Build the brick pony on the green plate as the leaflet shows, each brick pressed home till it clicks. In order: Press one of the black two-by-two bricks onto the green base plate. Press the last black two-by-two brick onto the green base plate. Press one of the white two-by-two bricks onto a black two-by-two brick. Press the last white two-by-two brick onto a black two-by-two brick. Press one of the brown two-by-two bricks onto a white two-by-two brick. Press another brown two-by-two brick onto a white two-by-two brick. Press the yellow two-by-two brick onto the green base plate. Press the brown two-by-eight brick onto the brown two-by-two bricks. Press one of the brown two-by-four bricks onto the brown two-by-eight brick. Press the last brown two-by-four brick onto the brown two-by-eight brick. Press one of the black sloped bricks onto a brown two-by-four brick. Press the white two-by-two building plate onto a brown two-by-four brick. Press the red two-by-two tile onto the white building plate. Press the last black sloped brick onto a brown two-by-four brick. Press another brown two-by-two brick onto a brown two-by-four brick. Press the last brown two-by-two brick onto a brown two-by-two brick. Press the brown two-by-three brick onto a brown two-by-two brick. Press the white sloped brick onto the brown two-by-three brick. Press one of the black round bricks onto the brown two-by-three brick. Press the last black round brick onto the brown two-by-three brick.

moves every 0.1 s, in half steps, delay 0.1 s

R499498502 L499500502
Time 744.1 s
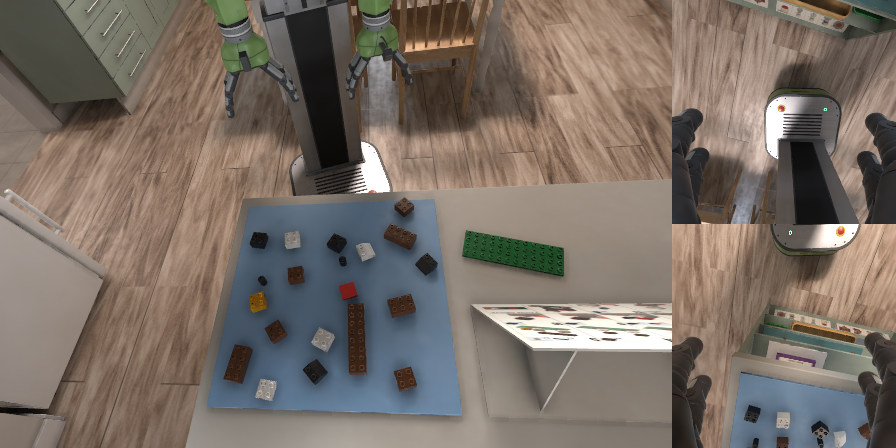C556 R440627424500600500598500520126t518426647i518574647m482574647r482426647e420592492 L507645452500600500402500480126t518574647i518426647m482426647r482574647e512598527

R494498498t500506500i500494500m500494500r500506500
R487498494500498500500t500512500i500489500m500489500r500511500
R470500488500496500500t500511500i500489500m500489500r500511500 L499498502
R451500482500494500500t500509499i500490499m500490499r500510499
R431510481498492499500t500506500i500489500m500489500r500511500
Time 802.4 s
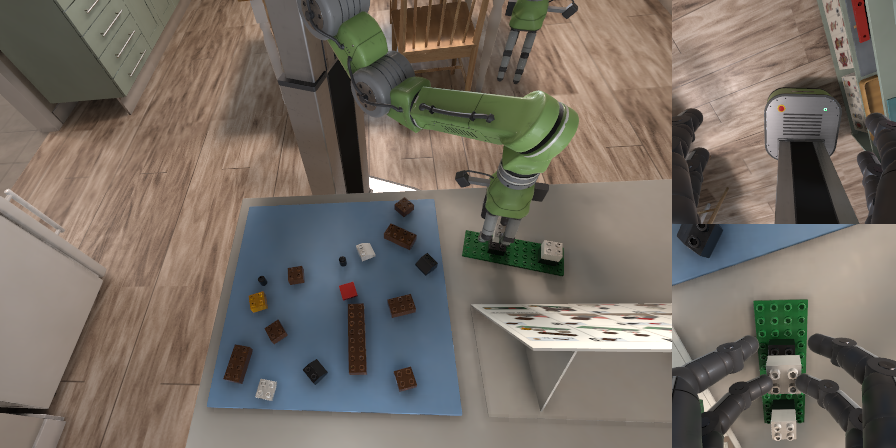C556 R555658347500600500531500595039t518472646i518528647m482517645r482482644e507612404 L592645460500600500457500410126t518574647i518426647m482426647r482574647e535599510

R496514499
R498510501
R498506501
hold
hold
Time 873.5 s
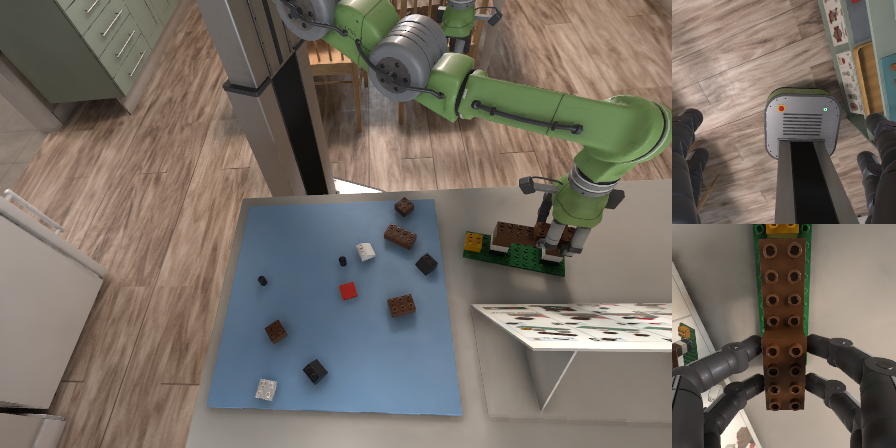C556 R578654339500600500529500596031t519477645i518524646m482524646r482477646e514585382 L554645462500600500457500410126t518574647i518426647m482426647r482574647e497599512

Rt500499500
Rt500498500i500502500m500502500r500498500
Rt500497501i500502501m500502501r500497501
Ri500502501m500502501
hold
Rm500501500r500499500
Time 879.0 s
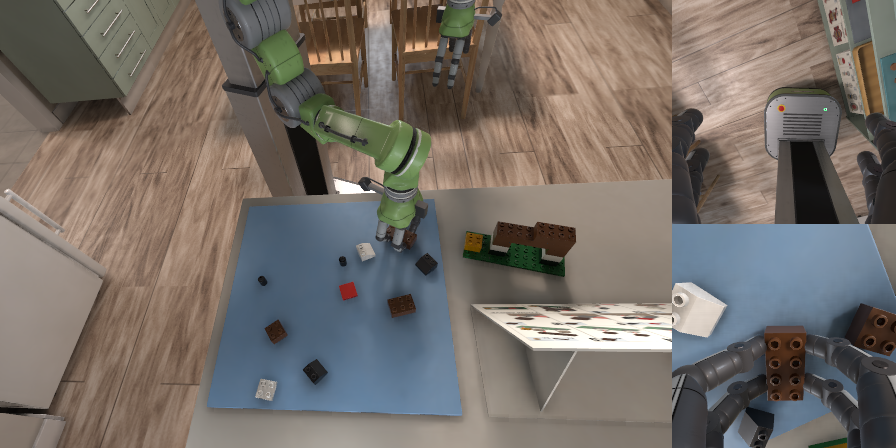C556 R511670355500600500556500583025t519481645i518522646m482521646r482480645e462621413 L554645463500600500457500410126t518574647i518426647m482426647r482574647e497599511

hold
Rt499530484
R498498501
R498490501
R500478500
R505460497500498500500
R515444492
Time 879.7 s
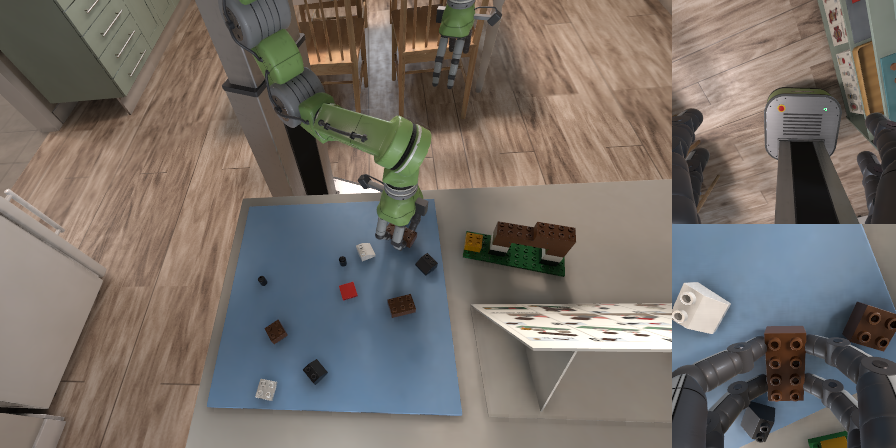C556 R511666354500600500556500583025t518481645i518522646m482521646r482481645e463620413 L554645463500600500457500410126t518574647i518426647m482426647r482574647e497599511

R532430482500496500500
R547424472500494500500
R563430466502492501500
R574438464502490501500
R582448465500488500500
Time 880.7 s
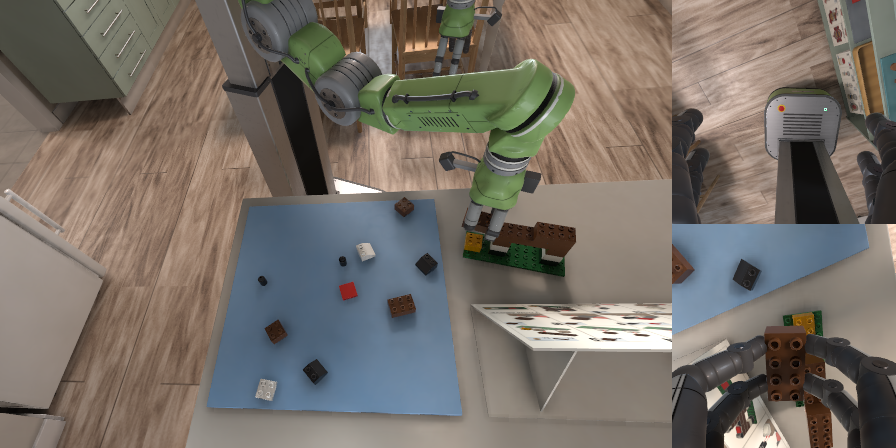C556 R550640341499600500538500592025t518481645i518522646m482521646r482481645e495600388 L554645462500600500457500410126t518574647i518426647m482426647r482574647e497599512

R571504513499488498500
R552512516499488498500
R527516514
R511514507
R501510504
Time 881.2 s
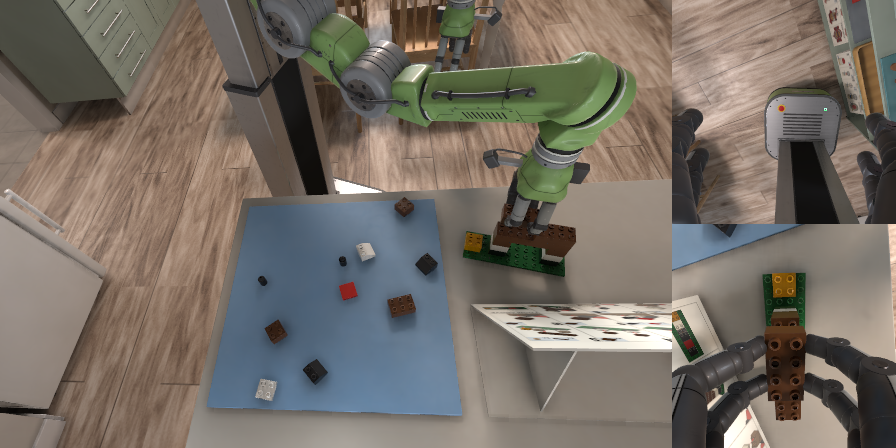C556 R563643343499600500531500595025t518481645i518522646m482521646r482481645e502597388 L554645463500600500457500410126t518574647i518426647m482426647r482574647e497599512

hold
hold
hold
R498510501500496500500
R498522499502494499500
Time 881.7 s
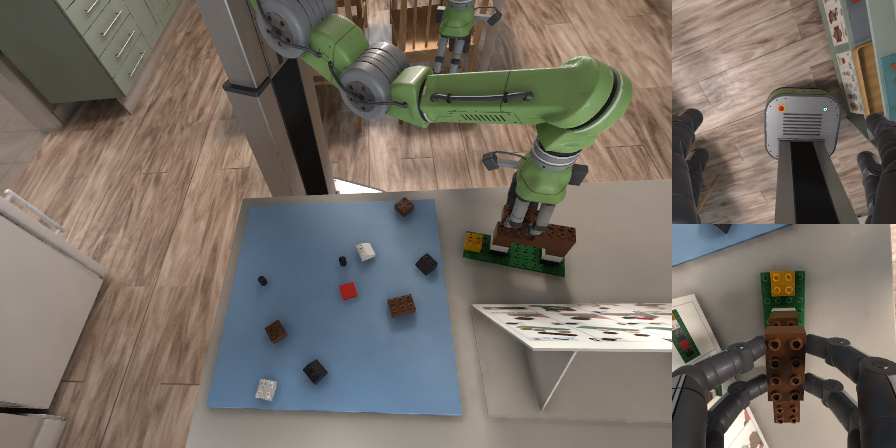C556 R563644343500600500530500595025t518481645i518522646m482521646r482481645e502598388 L554645463500600500457500410126t518574647i518426647m482426647r482574647e497599512

R498526499
R498522501
R498514501t500530484r499540477
R499508502
hold
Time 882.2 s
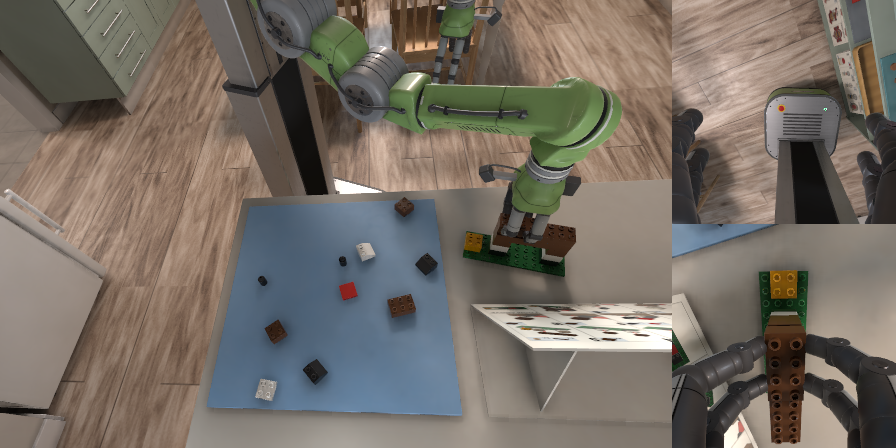C556 R563650343500600501529499596025t518481645i518522646m482521646r482481645e501599388 L554645462500600500457500410126t518574647i518426647m482426647r482574647e497599512

R499500502
hold
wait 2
R498500501
R498504501
R498506501
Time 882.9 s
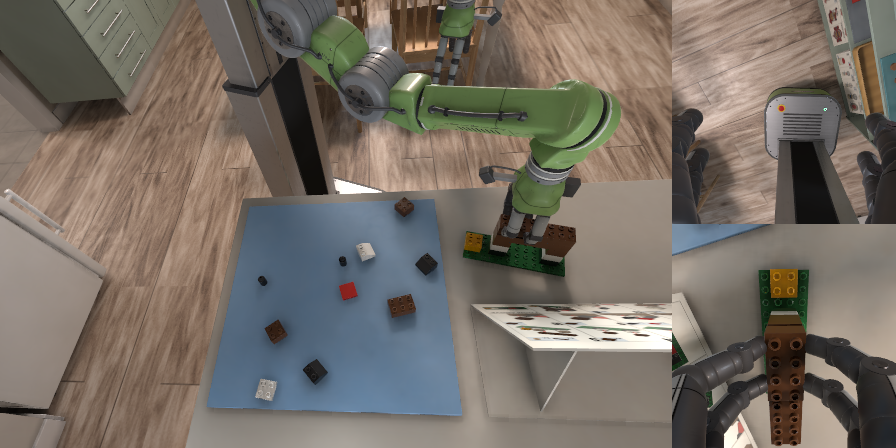C556 R563651343500600501529499596025t518481645i518522646m482521646r482481645e501600388 L554645463500600500457500410126t518574647i518426647m482426647r482574647e497599512

R499512502
R499520502
R497532503
R498542501
R498540501r500541476
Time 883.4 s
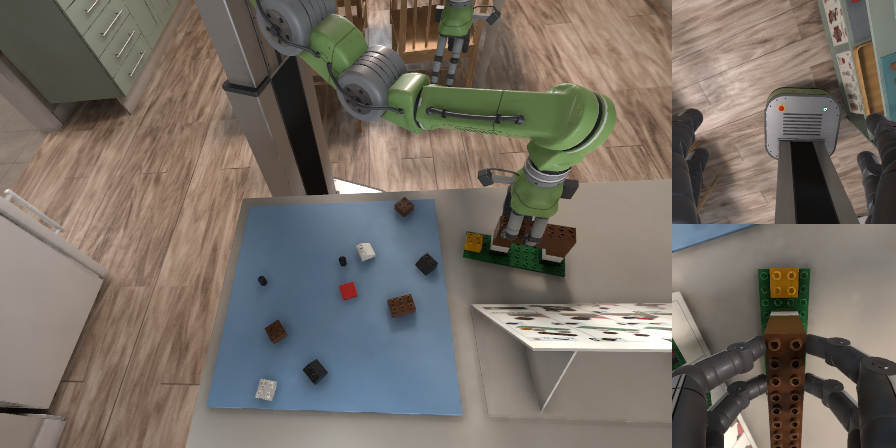C556 R563652343501600500529500596024t519481645i518522645m482521645r482481645e502600388 L553645463500600500457500410126t518574647i518426647m482426647r482574647e497599511

hold
R498526501
R497516503
R497514503
hold
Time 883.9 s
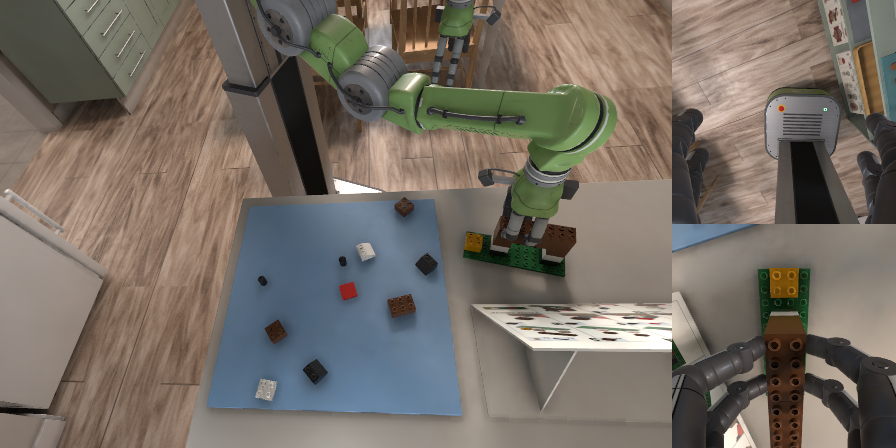C556 R563652343501600500529499596024t519481645i518522645m482521645r482481645e502600388 L554645463500600500457500410126t518574647i518426647m482426647r482574647e497600511

hold
hold
Rt500516494i500476491m500477491r500523491
Rt500501500i500499500m500499500r500501500
Rt500499500i500501500m500501500r500499500
Rt500499500i500501500m500501500r500499500
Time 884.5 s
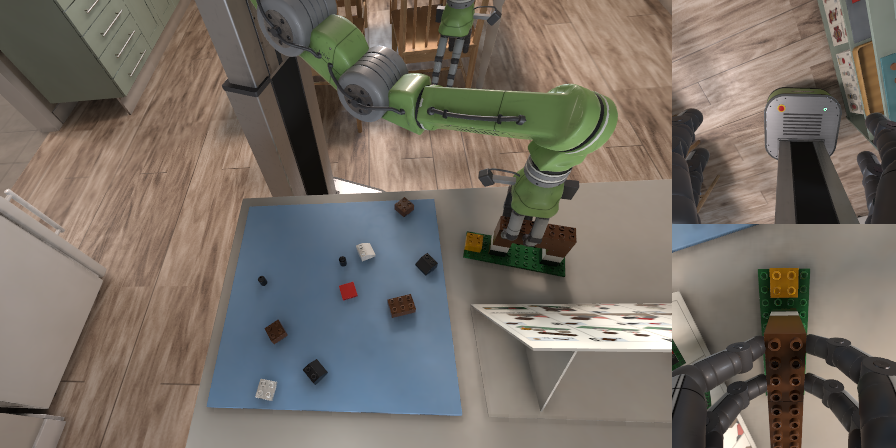C556 R563652343501600500529500596027t519480646i518523646m482523646r482479646e501600388 L554645463500600500457500410126t518574647i518426647m482426647r482574647e497599511

Rt500499500i500501500m500501500r500499500
Rt500498500i500502500m500502500r500499500
Rt500497500i500503500m500503500r500498500
Ri500502500m500502500
R498498501i500500499
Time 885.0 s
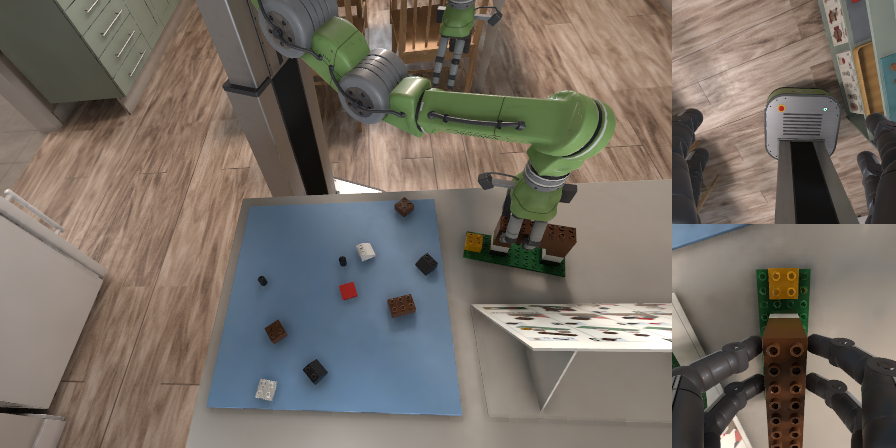C556 R563654343500600501529499596034t519476646i518526646m482526646r482476646e501601388 L554645463500600500457500410126t518574647i518426647m482426647r482574647e497599512

Rt500498500i500500501m500501500r500498500
Ri500501501r500497501
Rt500498501m500501501
Ri500501500
Rt500499500m500501500r500499500
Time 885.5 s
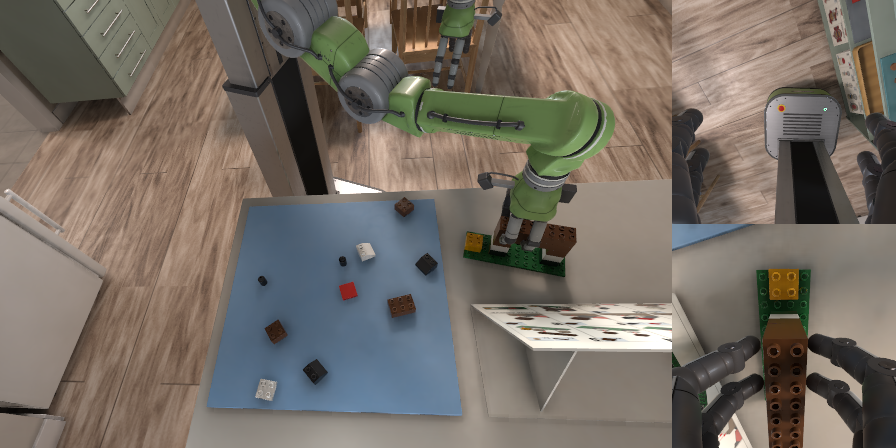C556 R563654343500600501529499596039t519473646i518528646m482527647r482473647e501600388 L554645462500600500457500410126t518574647i518426647m482426647r482574647e497599512

Rt500499500r500499500
R498492501
R498484501
R498470501
R498454501
R487450494499496502500
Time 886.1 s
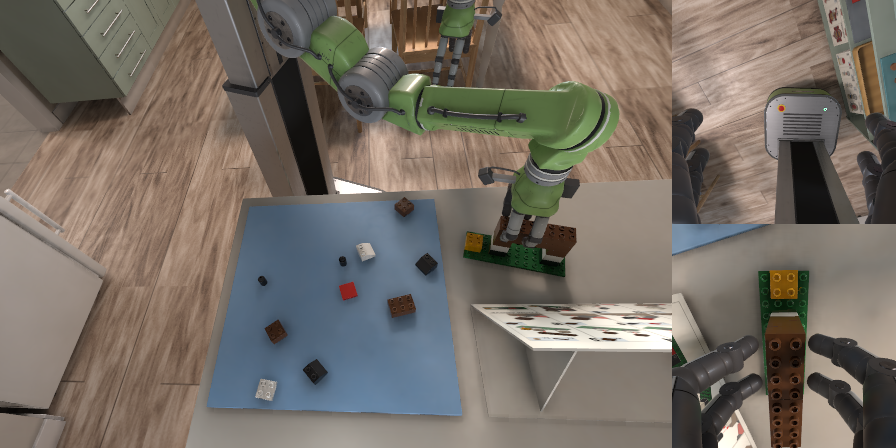C556 R563648343501600501529499596039t519472646i518528646m482528646r482472647e501599388 L554645462500600500457500410126t518574647i518426647m482426647r482574647e497599512

R469456483499490502500
R444472468500484500500
R421484455500480500500
R409494448499476502500
R403498444499472502500
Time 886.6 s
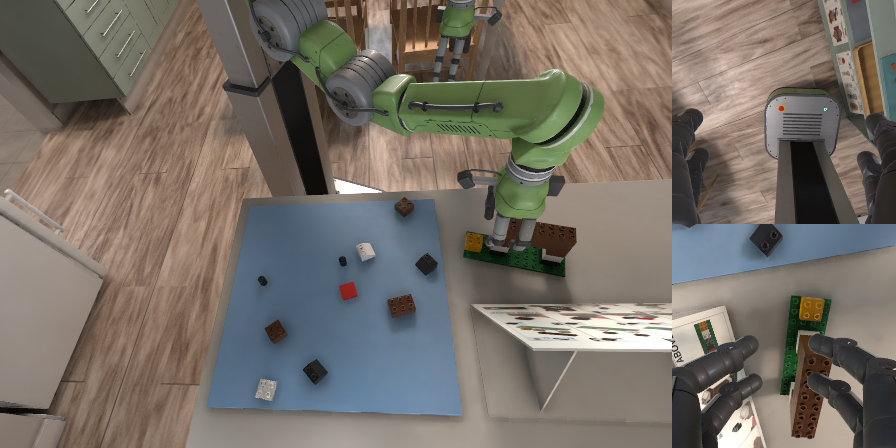C556 R547642333500600500513500599039t519472646i518528646m482528646r482472647e493599385 L554645463500600500457500410126t518574647i518426647m482426647r482574647e497599512

R403500446500472500500
R403502446500472500500
R403504446499470502500
R403506446499470502500
R405506447499470502500
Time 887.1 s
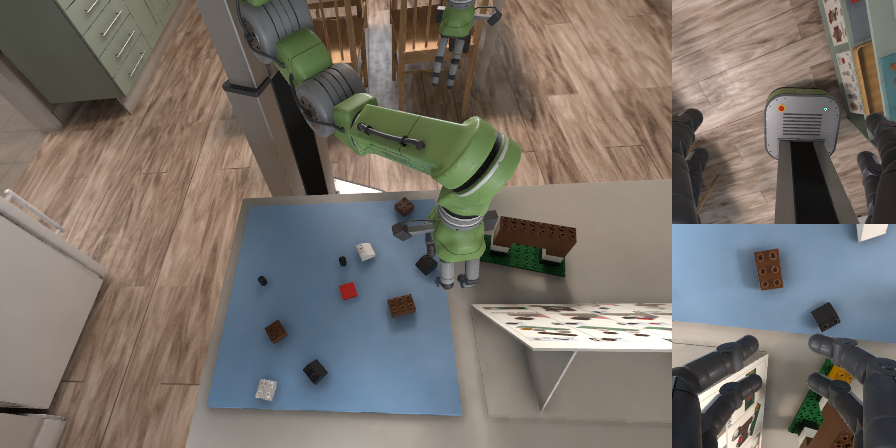C556 R522643318501600500486500599039t519472646i518528646m482528646r482472647e481600381 L554645462500600500457500410126t518574647i518426647m482426647r482574647e497599512

R403508444499470502500
R405508445498470501500
R405512445498470501500
R403514446499472502500
R405514447500472500500
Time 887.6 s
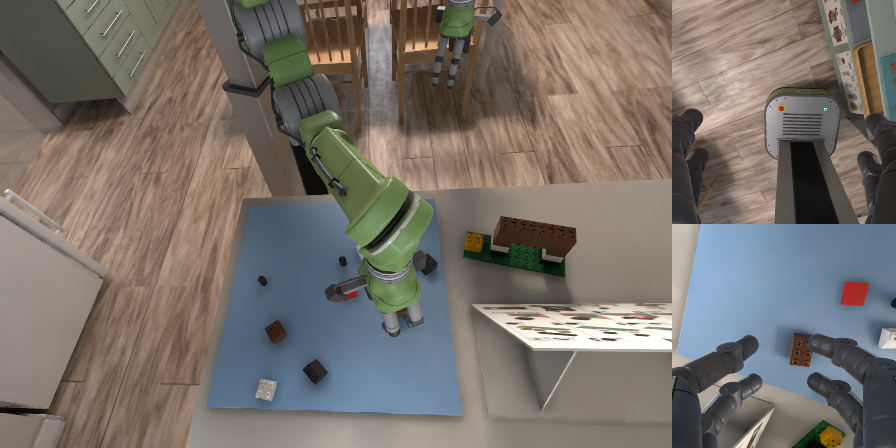C556 R496646303500600501460499592040t519472646i518528646m482528646r482472647e471599374 L554645462500600500457500410126t518574647i518426647m482426647r482574647e497599512

R407518447498472499500
R407522447498474501500
R409526448498476501500
R413530453498478499500
R426534461498482499500
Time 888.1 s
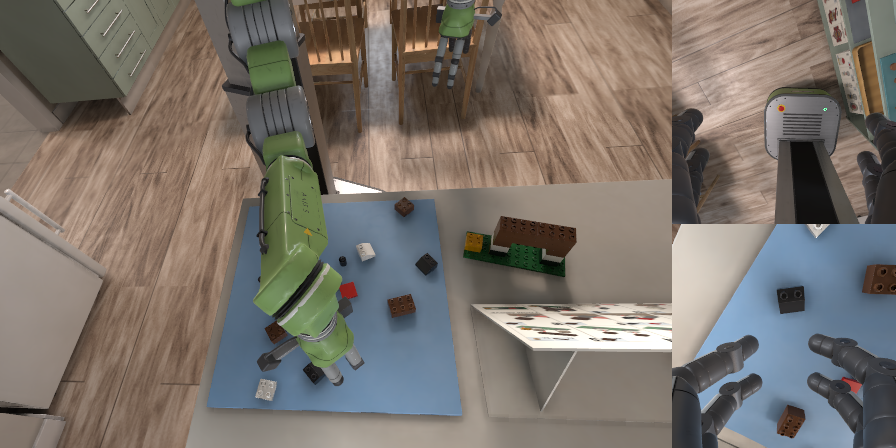C556 R472653288500600501439499579040t519472646i518528646m482528646r482472647e462595364 L554645462500600500457500410126t518574647i518426647m482426647r482574647e497599512

R443534472496486501500
R465532484496490501500
R483524493
R494514498
hold
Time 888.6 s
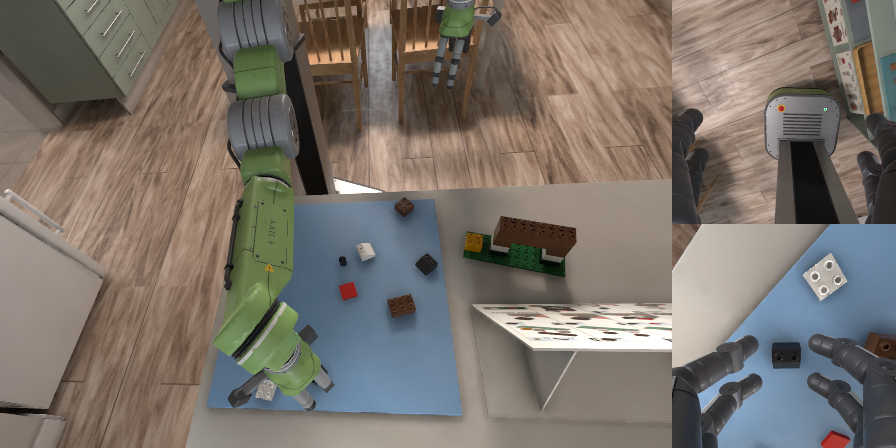C556 R463661283500600500433500574040t519472646i518528646m482528646r482472647e458594360 L554645462500600500457500410126t518574647i518426647m482426647r482574647e497599512

hold
hold
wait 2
R501498504
hold
hold
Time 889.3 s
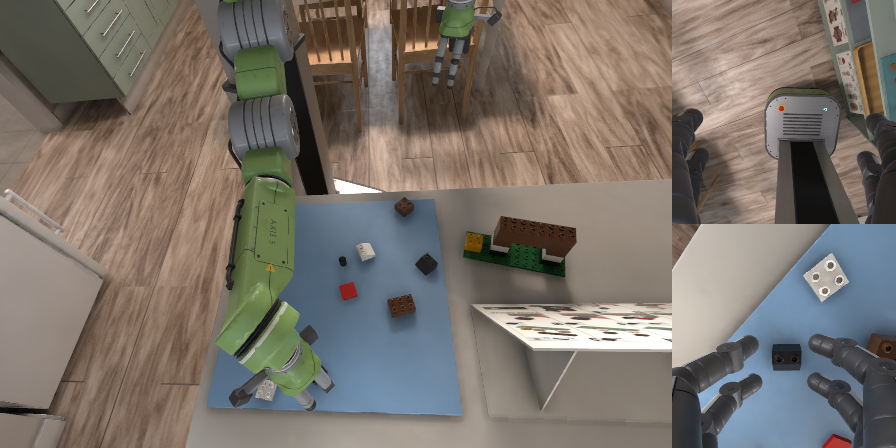C556 R463661283500600499433500574040t519472646i518528646m482528646r482472647e458594361 L554645462500600500457500410126t518574647i518426647m482426647r482574647e497599512

hold
R497510503
R495524505502502501500
R496530505
R498530501500502500500
R499526504
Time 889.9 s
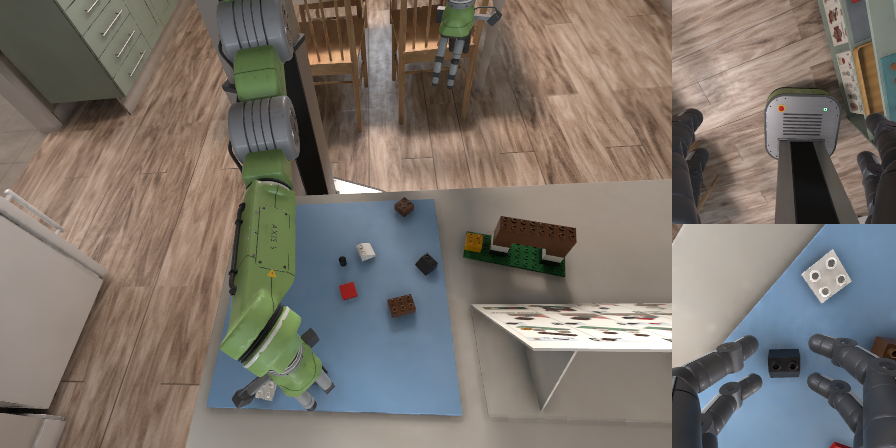C556 R462666284500600501434499575040t519472646i518528646m482528646r482472647e458594360 L554645462500600500457500410126t518574647i518426647m482426647r482574647e497599512

R499516504
R499506504498500499500
hold
hold
Rm500492502r500508502
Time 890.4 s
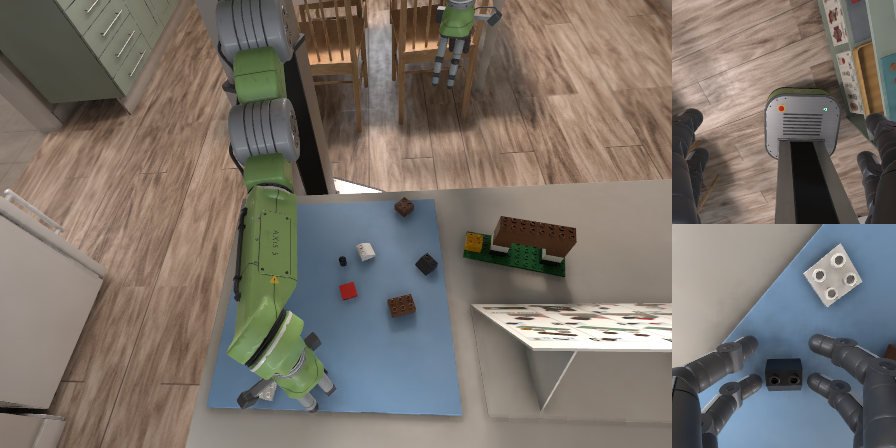C556 R462670284500600500434500575040t519472646i518528646m482528646r482472647e458595360 L554645462500600500457500410126t518574647i518426647m482426647r482574647e497599512

Rm500483495r500517495
Rm500483495r500517495
Rm500483494r500517494
Rm500483494r500517494
hold
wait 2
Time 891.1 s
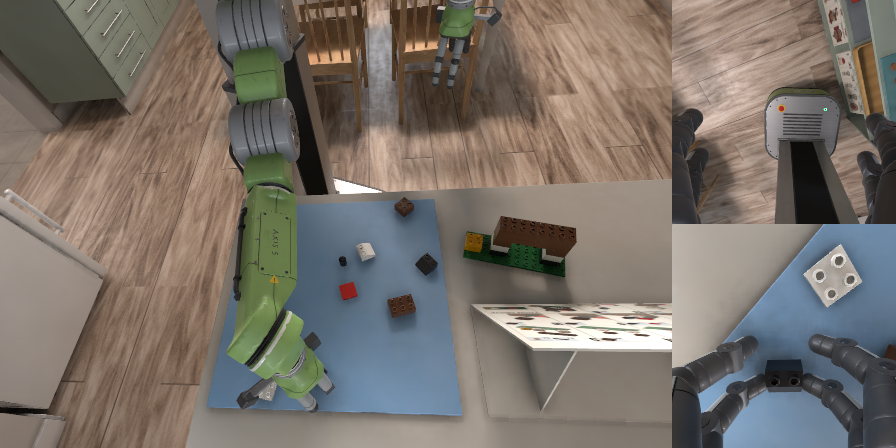C556 R462670284500600500434500575040t519472646i518528646m482521646r482479646e458595360 L554645462500600500457500410126t518574647i518426647m482426647r482574647e497599512

hold
R501486502
R503472503
R514454510500504500500
R526440518500508500500
R549430526500512500500
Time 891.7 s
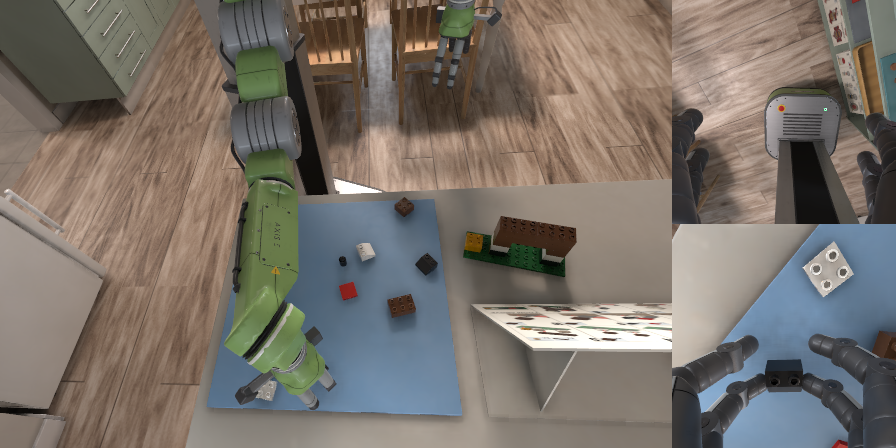C556 R465661285500600499436500577040t519472646i518528646m482521646r482479646e459596362 L554645462500600500457500410126t518574647i518426647m482426647r482574647e497599512

R569430536502516501500
R586438542502520501500
R593446546502524499500
R594454549502526499500
R597460547502526499500
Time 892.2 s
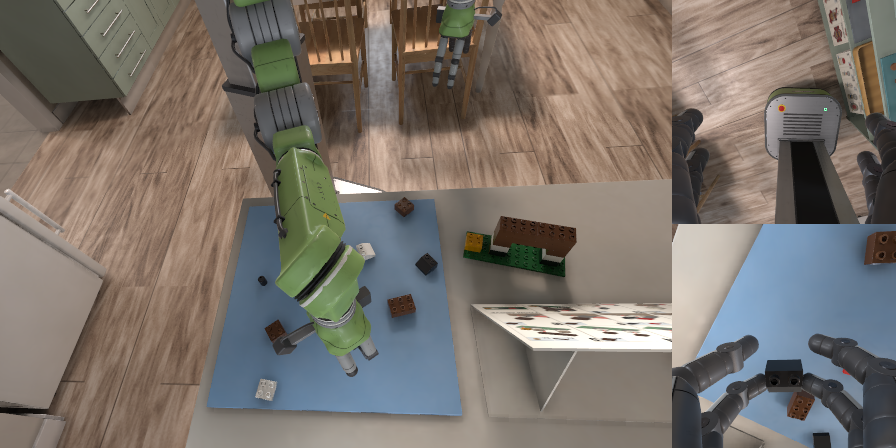C556 R487646295500600499452500588040t519472646i518528646m482521646r482479646e468596370 L554645462500600500457500410126t518574647i518426647m482426647r482574647e497599512

R601466549502528501500
R600472550502528501500
R602476551501528498500
R602480551501528498500
R602482551500528500500
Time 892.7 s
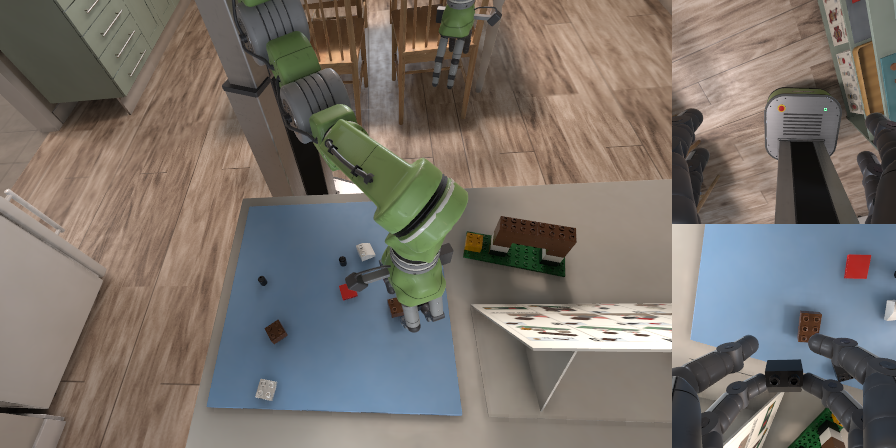C556 R515639308500600500476500597040t519472646i518528646m482521646r482479646e480596375 L554645462500600500457500410126t518574647i518426647m482426647r482574647e497599512

R603484549500528500500
R603488549502528499500
R601492549501526498500
R601494549501526498500
R603494549501526498500
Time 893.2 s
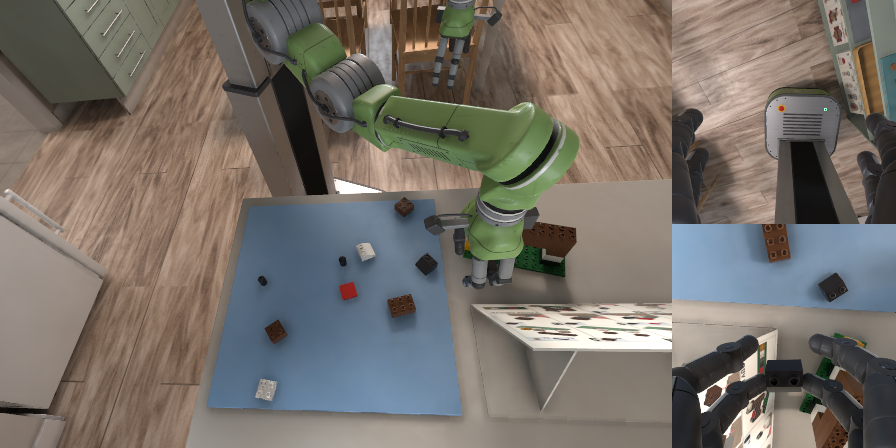C556 R542637321499600500502500600040t519472646i518528646m482521646r482479646e494594377 L554645462500600500457500410126t518574647i518426647m482426647r482574647e497599512

R602496551501524498500
R600498552499524498500
R596500551499524498500
R591502548501522498500
R578506542501518498500
